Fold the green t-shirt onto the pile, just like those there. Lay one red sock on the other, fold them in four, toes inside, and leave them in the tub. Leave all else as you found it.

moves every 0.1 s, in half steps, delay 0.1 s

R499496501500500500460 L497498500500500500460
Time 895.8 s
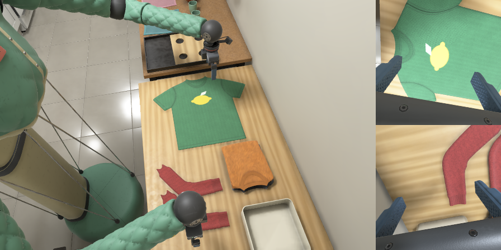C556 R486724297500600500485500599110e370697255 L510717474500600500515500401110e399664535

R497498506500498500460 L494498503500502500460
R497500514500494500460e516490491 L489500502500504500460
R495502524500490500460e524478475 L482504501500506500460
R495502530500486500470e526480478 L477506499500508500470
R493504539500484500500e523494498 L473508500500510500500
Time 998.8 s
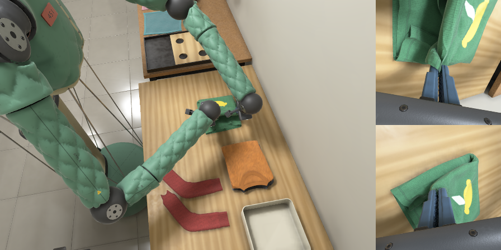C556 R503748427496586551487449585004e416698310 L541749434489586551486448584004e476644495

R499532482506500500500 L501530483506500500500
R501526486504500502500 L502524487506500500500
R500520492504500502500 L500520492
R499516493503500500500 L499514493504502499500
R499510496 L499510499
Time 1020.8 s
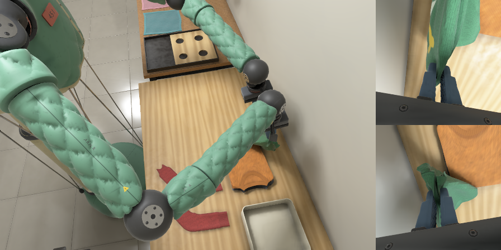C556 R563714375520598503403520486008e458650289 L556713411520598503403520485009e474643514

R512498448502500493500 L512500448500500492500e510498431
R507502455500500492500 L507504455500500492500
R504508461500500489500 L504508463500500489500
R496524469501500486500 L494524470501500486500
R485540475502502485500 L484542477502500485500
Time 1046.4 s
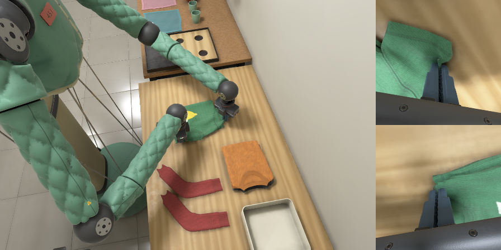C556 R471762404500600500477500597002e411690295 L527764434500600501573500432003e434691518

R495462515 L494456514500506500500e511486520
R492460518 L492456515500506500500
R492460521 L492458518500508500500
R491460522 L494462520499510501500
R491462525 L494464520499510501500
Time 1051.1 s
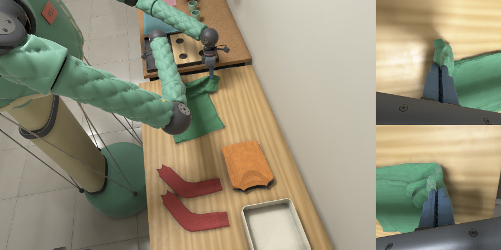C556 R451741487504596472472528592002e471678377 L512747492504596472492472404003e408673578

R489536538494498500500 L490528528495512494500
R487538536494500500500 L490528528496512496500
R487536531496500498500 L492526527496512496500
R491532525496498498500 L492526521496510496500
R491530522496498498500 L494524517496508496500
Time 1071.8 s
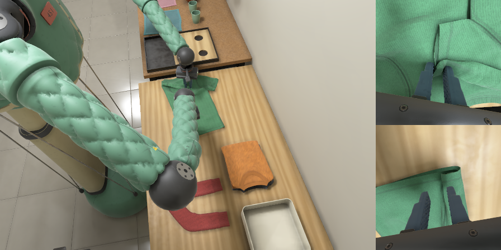C556 R480753416500600500403500477028e475641303 L480764493500600500401500516017e409664587

L494500500
L496500498501500499497
L496500501
L496500501500500500497
hold
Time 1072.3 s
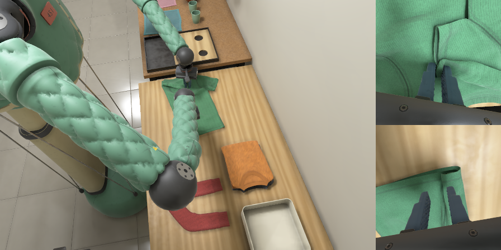C556 R480753416500600500403500477028e475641303 L480764493500600500401500516008e408664587

L497500500500500500497
hold
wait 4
L496492498500500500497
L492484500
L487476498500498500500
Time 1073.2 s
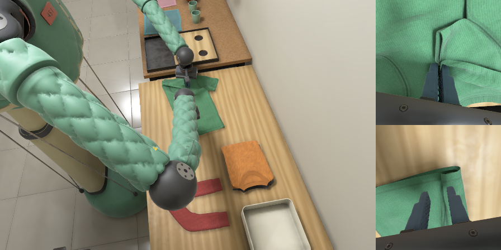C556 R480753416500600500403500477028e475641303 L479764493500600500401500516003e408663587

L485468498500498500505
L480462499500496500500
L475456496
L469456493500496500500
L465454494500494500500
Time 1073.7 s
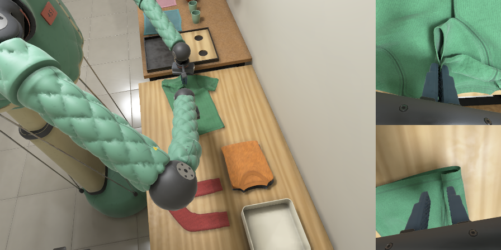C556 R480753416500600500403500477028e475641303 L475755492500600500401500514004e406661591

L459454491500494500500
L454454488500494500500
L451456488500494500500
L450460487500494500500
L447464484501494501500
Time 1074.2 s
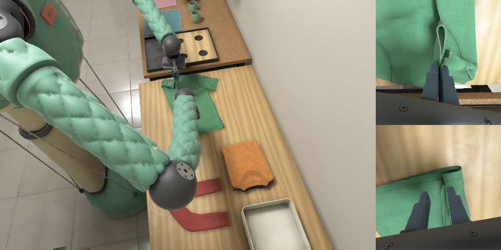C556 R480753416500600500403500477028e475641303 L464744490501600500400501508004e401658595

L447470484501494501500
L447480484500492500500e493500504
L445488482500492500500
L445494482500494500500
L443498482500494500500
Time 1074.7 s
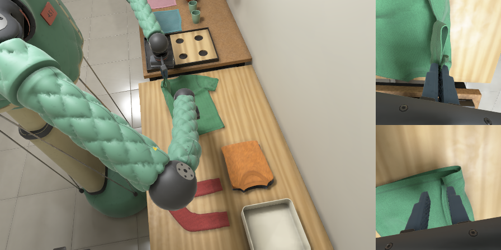C556 R480753416500600500403500477028e475641303 L449737486500600500400500501004e395658597

L443500482500494500500
L443500479500494500500
L447502481500494500500
L452502484
L457504486501496501500
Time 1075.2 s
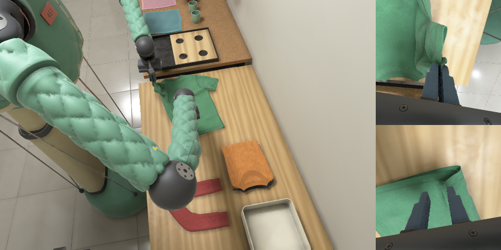C556 R480753416500600500403500477028e475641303 L434738481501600500400501496004e390662597

L467504487
L474502489499498501500
L479500492
L487500495500498500500
hold
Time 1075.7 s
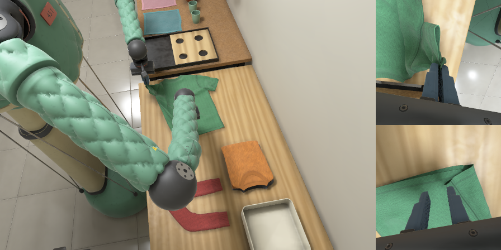C556 R480753416500600500403500477028e475641303 L427739479500600500400500494004e387664596

hold
hold
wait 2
L497500500
hold
hold
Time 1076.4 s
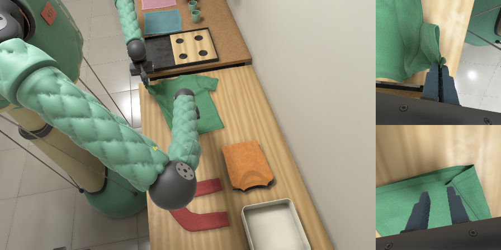C556 R480753416500600500403500477028e475641303 L427739479500600500400500494004e387664596

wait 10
R492498500500494500500
R486500502500486500500
R480502505500480500500
R477506505500474500500
R476512503500470500500e513496518
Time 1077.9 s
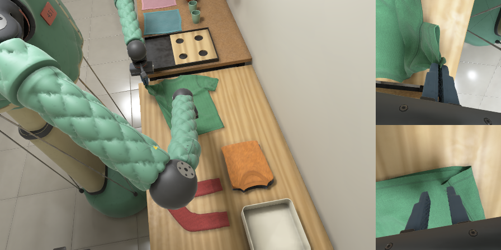C556 R478753416500600500405500468028e476641304 L427739479500600500400500494004e387664596

R477516502500468500500
R484518504500470500500
R489522502500474500500
R493526501500484500500
R494528500
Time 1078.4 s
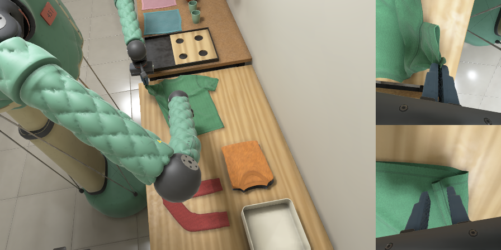C556 R473758418500600500417500444028e478642308 L427739479500600500400500494004e387664596

R494524500
R499518499
hold
hold
R497498500
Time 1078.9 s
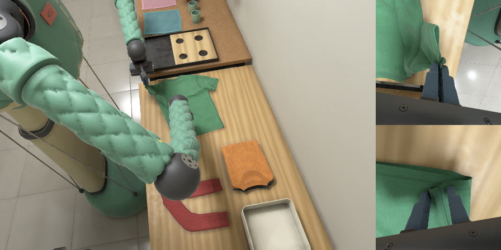C556 R473764418500600500419500442028e477645310 L427739479500600500400500494004e387664596

R497500500
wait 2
R499498499501500499497
R497498497501500499496
R494500497
R494500497500500500497
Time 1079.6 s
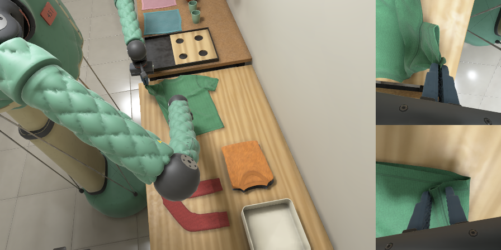C556 R473764417500600500419500442024e477645309 L427739479500600500400500494004e387664596

hold
R497498497500500500497
R496498496
R494500497500500500497
hold
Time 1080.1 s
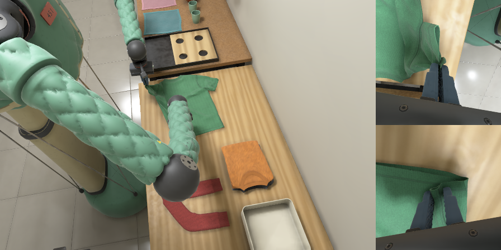C556 R472764417500600500419500442015e477645309 L427739479500600500400500494004e387664596

R497498497500500500497
R496498496
R496500496500500500497
hold
R496498498500500500497
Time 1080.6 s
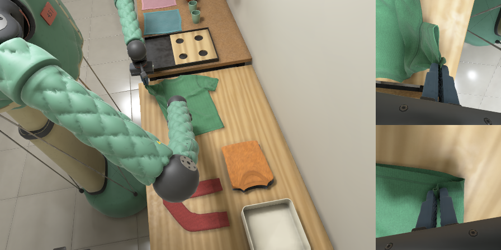C556 R471764416500600500419500442007e477645309 L427739479500600500400500494004e387664596

hold
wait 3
R499500499501500499508
R499498499501500499505 L499496499
R496492498500502500500 L499490499
R494488497500504500500 L501480499500502500500
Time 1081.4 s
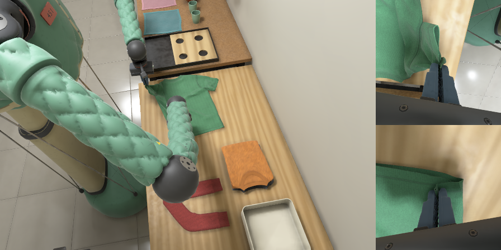C556 R471764416500600500419500442004e476645308 L427739479500600500400500494004e387664596

R493482495500506500500 L504472502500504500500
R492480497500506500500 L507470502501504499500
R493482498500506500500 L514478503501504499500
R496488496500508500500 L521490505500506500500
R497492494500508500500e503494500 L534500510500506500500
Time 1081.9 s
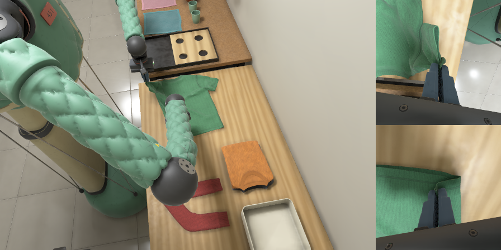C556 R470760416500600500416500446004e475644306 L429733479500600500400500497004e390662597

R499494496500508500500 L545506513500506500500
R502494496500508500500 L553510516500506500500
R502496493500508500500 L556512516500506500500
R502496493500508500500 L555514515499506499500
R502498493500508500500 L549516512499506499500e527492494
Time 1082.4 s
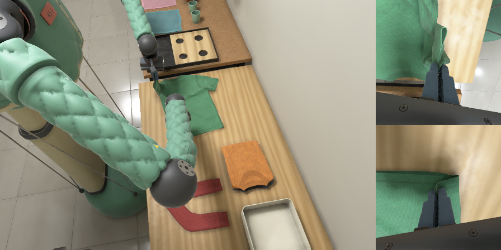C556 R470759415500600500412500452004e475643305 L441736483500600500400500503004e393660597

R503498494500508500500 L543520512500506500500
R503500494500508500500 L545524510501506499500
R503502494500508500500 L542530510501506499500
R506502495500508500500 L542534510
R506502495500508500500 L539534510500504500500
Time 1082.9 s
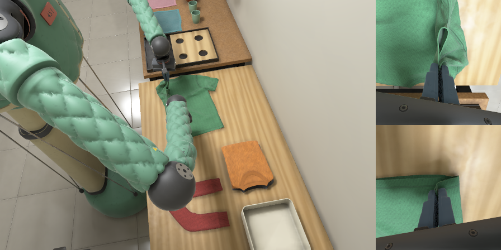C556 R471760413500600500409500459004e474644303 L454743486500600500400500508004e399659595

R504502496501508499500 L537534507500506500500
R504502496501508499500 L534534507499506499500
R504502496500508500500 L532536508499504499500
R503502497500506500500 L528536507501504499500
R503502497500504500500 L525534504501504499500
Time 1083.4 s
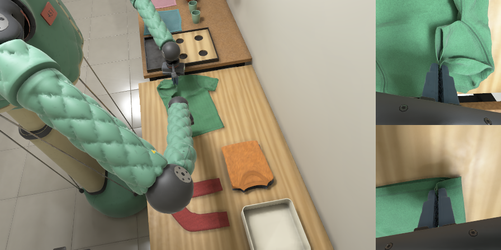C556 R473761412500600500406500466004e473644302 L465753489500600499401500513004e402661592

R503502497500504500500 L521528502500504500500
R501502499500504500500 L515524505500504500500
R499500499500504500500 L511518503
R499500499 L506512500
L501506499
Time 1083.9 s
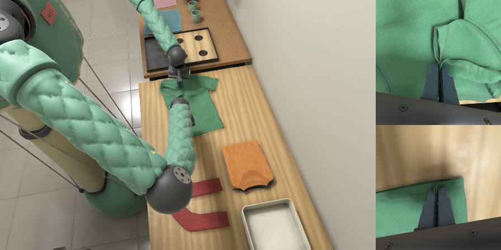C556 R474762412500600500405500470004e472645302 L470761490500600500401500516004e404664589

hold
hold
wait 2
R501498501499500499525 L503496500500502500526
R504498502 L506496500
R510496502 L510496502500500500500
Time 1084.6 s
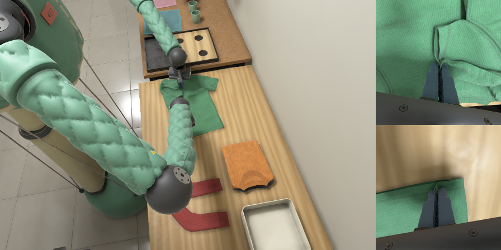C556 R474762412500600500405500470004e472645302 L471762490500600500401500516004e405664589

R515494502 L514496503
R514488503 L514488503
R513480505 L513480505
R511468503 L513468505
R514460503 L514460503
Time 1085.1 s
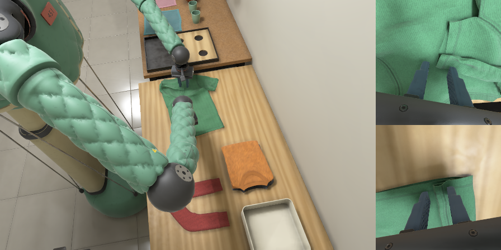C556 R478760413500600500405500470029e473644303 L475760491500600500401500516030e406663589

R522464507 L521462505
R532470511e518482513 L531468510500502500500
R550470516e525478521 L548470513500504500500
R566470521e527478527 L562468517500506500500
R576476523e527482529 L574472518500508500500
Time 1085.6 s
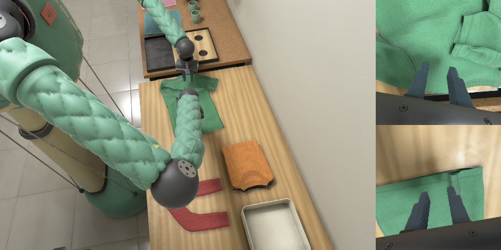C556 R487751416500600500405500470029e477639304 L483751493500600500402500518030e410659590

R577486521e526488534 L576484520500508500500
R577496521e524496538 L577496519500508500500
R577502521e522502542 L577506519501510499500
R576512520e521508546 L577516516501510499500e549500465
R571520518e518512549 L574524516501510499500e548502461
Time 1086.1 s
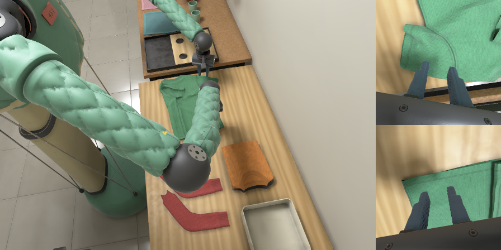C556 R508749422500600500405500470029e483636312 L504749498500600500403500526030e420656586

R558522512e512514543 L560524512499508499500
R538518509e509514533 L541520509
R517508503e505512523 L518510505501502499500
R501500501501500499500e504504513
R499496499e502504511
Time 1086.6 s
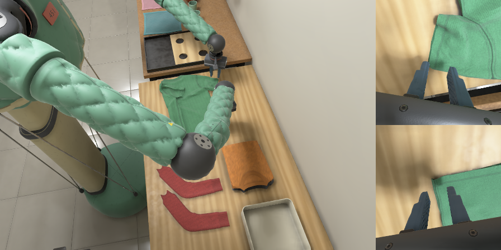C556 R522754425500600500405500470029e486638320 L518755502500600500405500531030e427656580

hold
L499498499
R499506499 L501506499
R497514500 L500514500500502500500
R497522500500502500500 L500522500
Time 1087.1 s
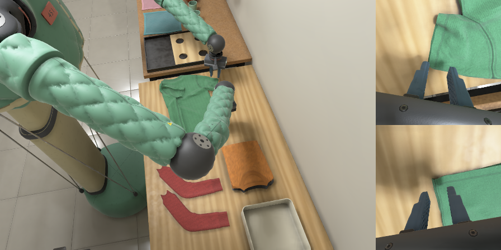C556 R522755425500600500405500470029e486638320 L518755502500600500405500531030e427657579

R497526500 L500524500500502500500
R496530498500502500500 L499528499500504500500
R496528498 L499528501
R496524501 L499524501500502500500
R497518500 L499516501
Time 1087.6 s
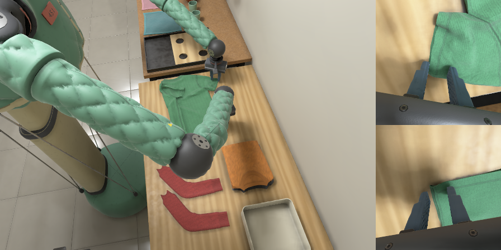C556 R521763425500600500404500471029e485643323 L519764502500600500406500534030e428660576

L499506499
R499502499500502500497
R499502499500502500490
hold
R499502499501500499509
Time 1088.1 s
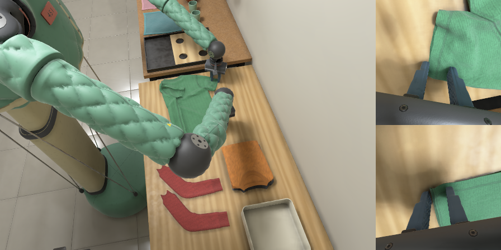C556 R521765425500600500404500472019e484644324 L519765502500600500406500534030e428660576

hold
hold
hold
R496502498500500500497 L497504500500502500497
hold
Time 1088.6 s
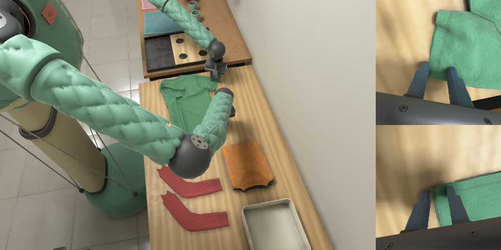C556 R521765425500600500404500472028e484644323 L519765502500600500406500534030e428660576

R496502498
R496502498499500499497 L494504500501498499497
hold
R497502500500500500497 L496504498500500500497
hold
